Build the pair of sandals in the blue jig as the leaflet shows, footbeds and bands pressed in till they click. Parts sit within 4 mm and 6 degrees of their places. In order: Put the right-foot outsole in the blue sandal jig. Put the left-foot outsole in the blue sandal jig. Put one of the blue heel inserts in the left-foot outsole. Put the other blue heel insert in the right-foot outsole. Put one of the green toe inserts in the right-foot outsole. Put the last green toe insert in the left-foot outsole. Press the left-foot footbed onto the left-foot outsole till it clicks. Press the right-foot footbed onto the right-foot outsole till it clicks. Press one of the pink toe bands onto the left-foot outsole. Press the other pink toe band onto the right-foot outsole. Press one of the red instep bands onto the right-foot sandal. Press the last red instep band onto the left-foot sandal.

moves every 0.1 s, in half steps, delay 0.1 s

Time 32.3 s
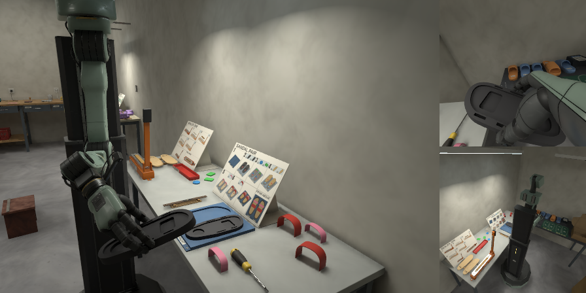C515 R451606414567572517524500403102t519497649i530618650m508619650r487552567e381583515

B447501496
B453501497
B460501498
Rt502528501 B469501499
B479501500
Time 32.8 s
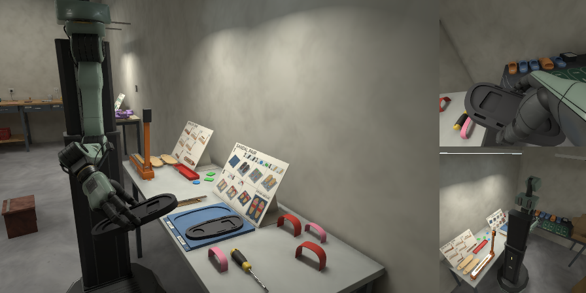C515 R436606438568572516524500403102t519497649i530618650m508619650r487552567e367583539

B489501501
hold
hold
hold
hold
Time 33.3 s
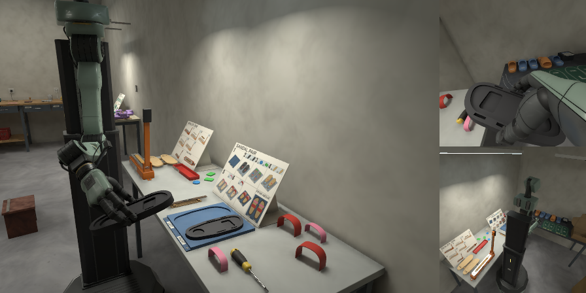C515 R433606442568572516523500403102t520497649i530618650m508619650r487552567e364583544

hold
hold
hold
B500500500
R500504500
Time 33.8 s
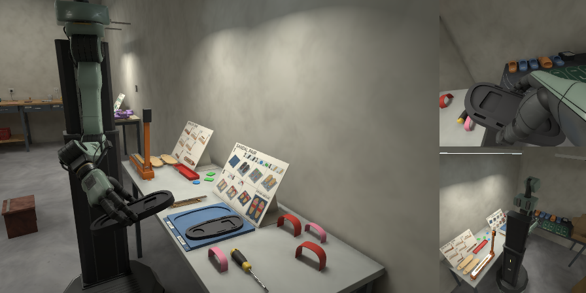C515 R433606443568572516524500403102t520497649i530618650m508619650r487552567e365583544

R500510500e500512500
R500522500e500526500
R500534500e500536500
R500544500e501540502
R500552500e499542502
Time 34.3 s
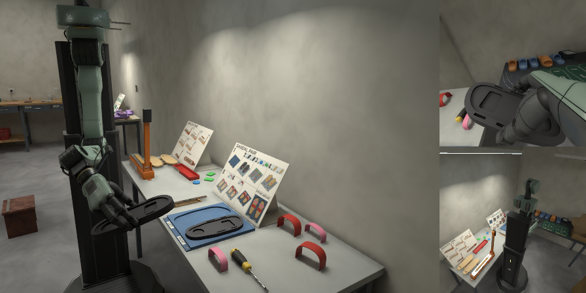C515 R433611443568572516524500403102t520497649i530618650m508619650r487552567e365588544

R500546500e501542502
R498542501e500540500
R498538501e500540500
R500538500e500540500
R500538500e500540500
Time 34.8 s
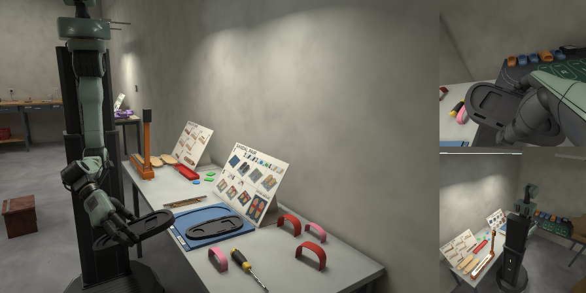C515 R433624443568572517524500403102t520497649i530618650m508619650r487552567e364600544

R500540500e500540500
R500540500e500540500
R500540500e500540500
R500538500e500540500
R500536500e500540500
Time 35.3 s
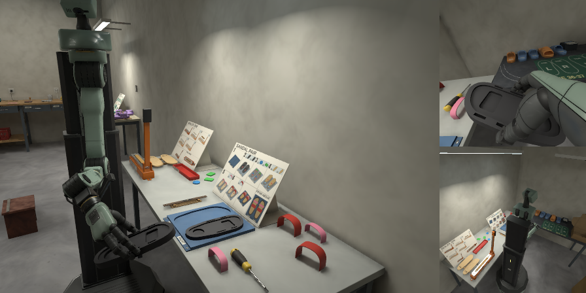C515 R433636443568572517524500403102t520497649i530618650m508619650r487552567e364611544

R500536500e500540500
R500538500e500540500
R500540500e500540500
R500538500e500540500
R500528500e499540498
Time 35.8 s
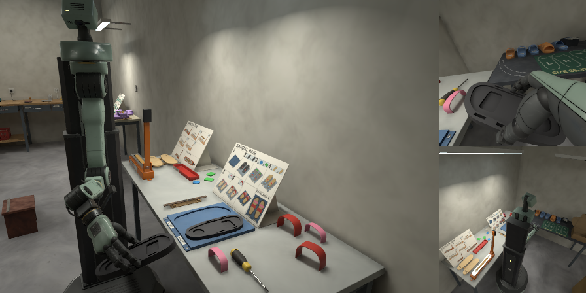C515 R433648443568572517524500403102t520497649i530618650m508619650r487552567e365624544

R500514500e499526498
hold
hold
hold
hold
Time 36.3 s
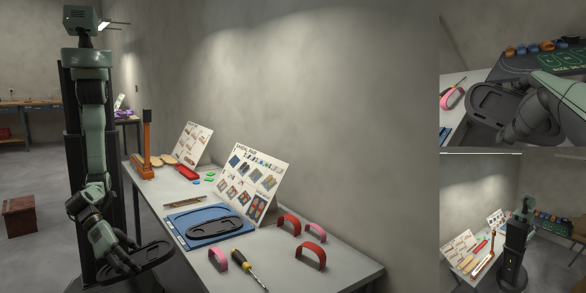C515 R433650443568572516524500403102t520497649i530618650m508619650r487552567e365627544

R518494522
R540488547
R555484566
R563482578
R564482584
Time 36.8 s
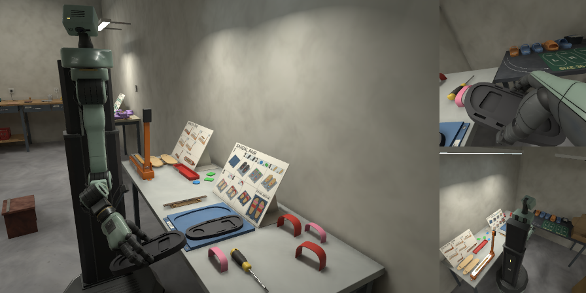C515 R443648454567572516524500403102t520497649i530618650m508619650r487552567e364628550

R562484585
R558484586
R557484588500496500500
R557484590501492502500
R554486591499490504500
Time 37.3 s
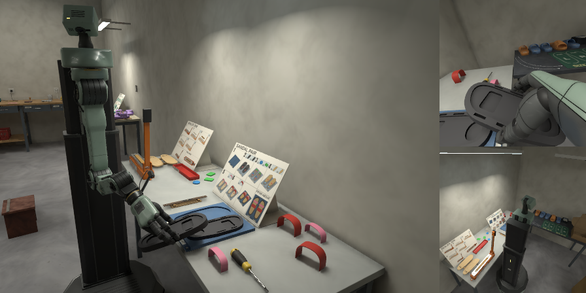C515 R461643481566573517526500403102t520497649i530618650m508619650r487552567e359629562

R548488593498488507500t500528501m501486500
R544488596498484509500
R541490599497484511500
R539492599496484516500
R535498598493484521500
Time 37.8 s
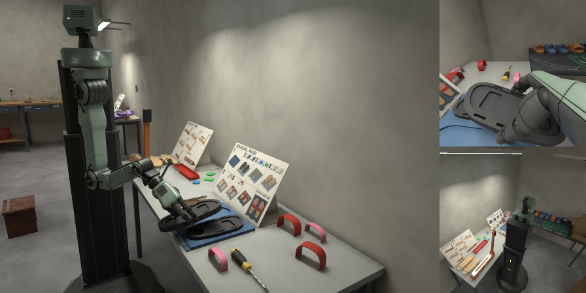C515 R472640505557579521536499407102t519497649i531618650m509619650r487552567e357629563

R534506596490484523500
R535518590490486523500
R536530579491488521500
R528538557495492514500t502528501m499486500
R519540530
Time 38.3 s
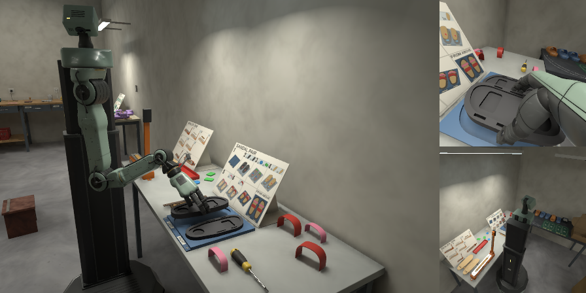C515 R481645529537591519546499411102t519497649i531618650m509619650r487552567e364629560

R509526512
hold
hold
R498510501
R499520502500498500500
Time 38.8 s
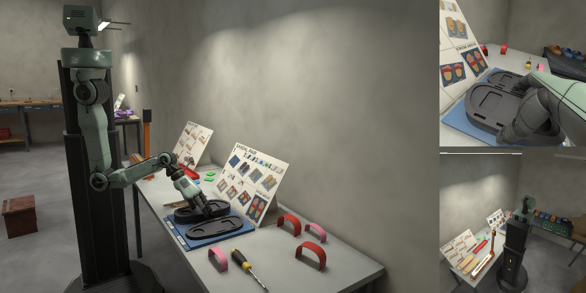C515 R483651532536591519547500412102t520497649i531618650m508619650r487552567e364629560

R501522502
R501518502t501521501i499489501m500489500
R500512500t500507501i500496501m500496500
Rt500499500i500501500m500501500
hold
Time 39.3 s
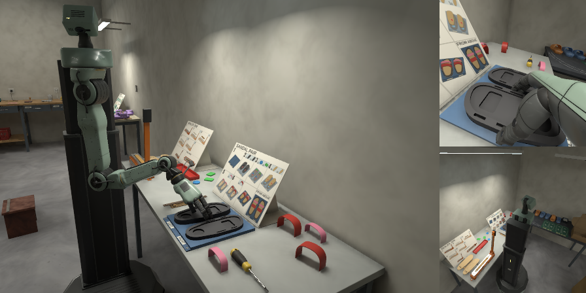C515 R483654532536591519548499412105t519495649i531619650m509619649r487552567e363629560

R500504500i500501500m499501500
Rt500501500i500501500m499502500
Rt500499501i500503500m499504501
Rt500498501m499505501
Rt500498500m499505501
Rm499505500
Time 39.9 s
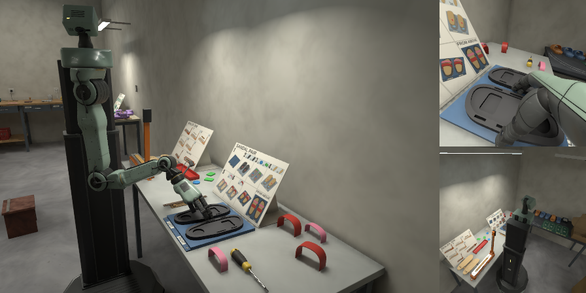C515 R483654532537591519548499412111t519492649i531622650m509621650r487552567e362629560

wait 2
Rm498503500
hold
Rt500501500
R501500498
R499480498
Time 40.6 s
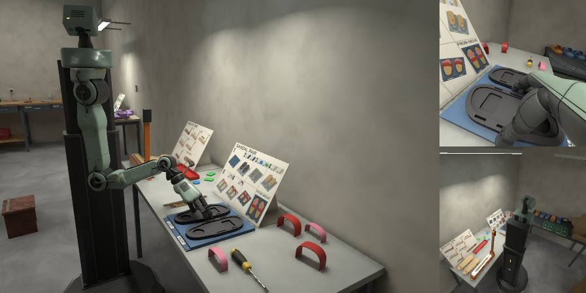C515 R483654532537591519548499412112t519492649i531622650m508624650r487552567e362629560

R499458498
R500448500t500498500m500499500r500499502
R500454500m501497500r500497507
R500472500m501496500r500497508
Rt501499500r500498508
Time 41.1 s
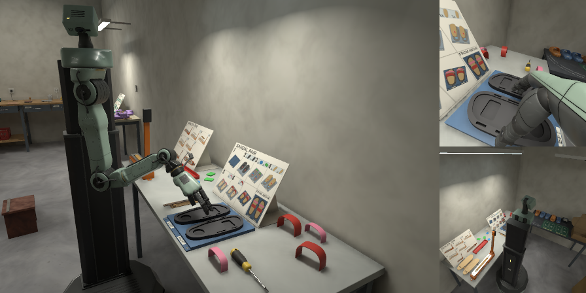C515 R483644532536591519548499412114t519491649i531622650m507625650r487551570e366629559

Rr500499506
hold
Rr500500502
Ri498500500m500492500
Rt500499500i495501500m499470493
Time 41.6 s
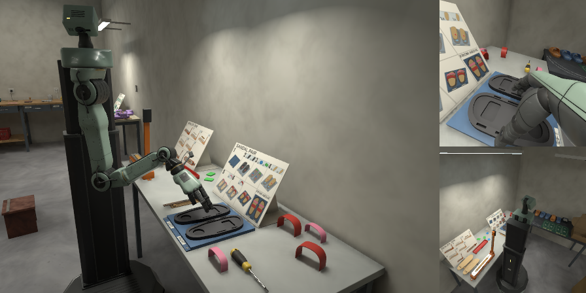C515 R483643532536591519548500412113t520490648i530623650m508620650r487548579e367629559

Rt500498499i492502499m499443471
Rt500497499i492502499m500442447
Ri494501499m501465454
Rm501489476
Rm501497492
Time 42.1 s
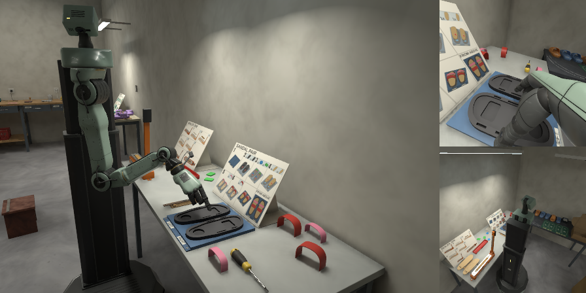C515 R483643532536591519548500412083t520487648i520625649m507554597r487548579e367629559

Rm500499494
hold
hold
Rm500500499
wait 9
R501496504t500503501i500497501
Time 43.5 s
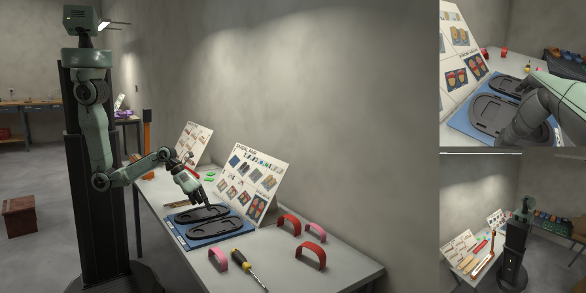C515 R483643532536591519548500412083t520487647i520625648m508552590r487548579e367629559

R504482515t500508501i500491501
R507468533500498500500t500512501i500488501
R505466563499492502500t500512500i500489500
R501472589499484502500t500511500i500490500
R494484601497476505500t500510500i500490500
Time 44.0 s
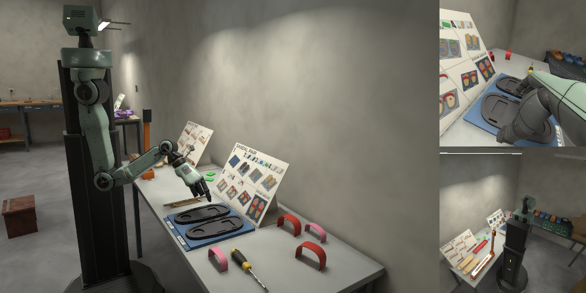C515 R483637546534592521553499415060t520502649i520609650m508552590r487548579e370628560

R486496603496470507500t500509499i500489496
R483508604494466510500t500510493i500489490
R483514606492466510500t501512485i500494492
R483518606490466511500t501508486i500497492
R484520604490464511500t501505494i501497494
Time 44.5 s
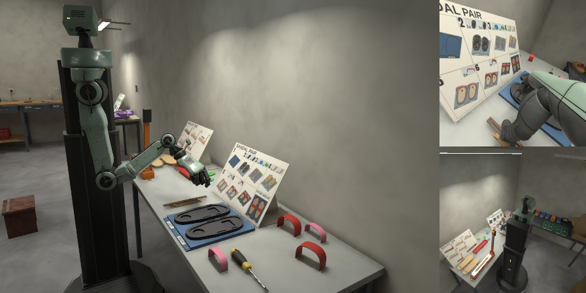C515 R479638572521595521573499432036t521519638i520595641m508552590r487548579e369628562

R484524604490464511500t500501497i501498493
R483526604490464509500t498500499i500499497
R483528604489464507500t500499498i500500499
R483528604488466508500
R483530606486466508500
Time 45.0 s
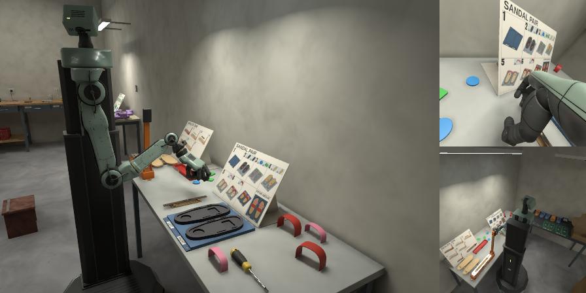C515 R474645600507599514592499460033t520520633i521592634m508552590r487548579e371628565

R483532606485468506500
R484532604486476504500
R483532598486482504500
R486530578490490503500
R492526554
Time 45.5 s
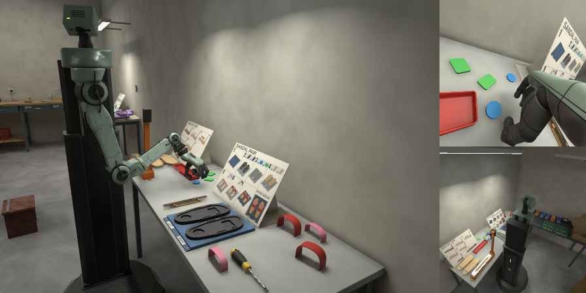C515 R469654628501600500598499482033t521520633i521592634m508552590r487548579e377626574

R495516528
R498504507502498501500
hold
hold
R501518502
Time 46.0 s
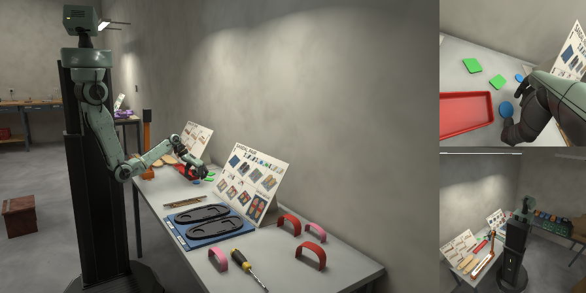C515 R468656633500600500599500483033t521520633i521592634m508552590r487548579e378626577

R501534502
R500534500
R500526500
R499516498
hold
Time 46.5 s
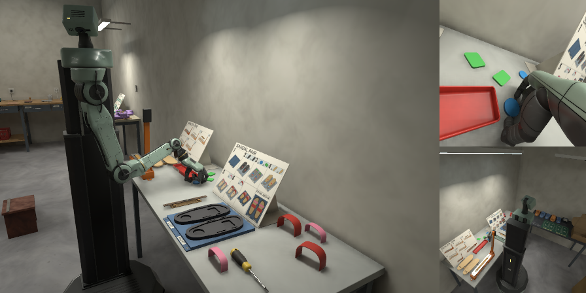C515 R468663633500600500599500483033t521520632i521592634m508552590r487548579e377626576

Rt501504496i501497496
Rt501505496i501495496
Ri501495498
Rt500503499i500496500
Rt500502500i500495500
